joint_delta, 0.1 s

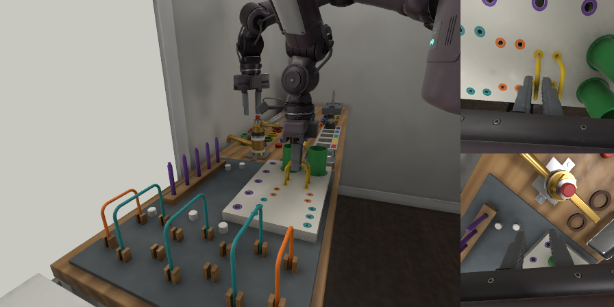R joints 119 36 -129 85 -71 25 -1, 555 -265 190, 0 0 -100, -70 -71 0, 32. L joints 107 -5 -116 101 -60 11 15, 360 -70 92, 0 1 -100, 0 -100 -1, 13. Torso joints 735. Base. Camera 249 496 327, 44 -83 -33, -89 -45 -5

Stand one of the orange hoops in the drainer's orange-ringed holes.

R500500500501501499501500 L525508513514494521511513 B500500500
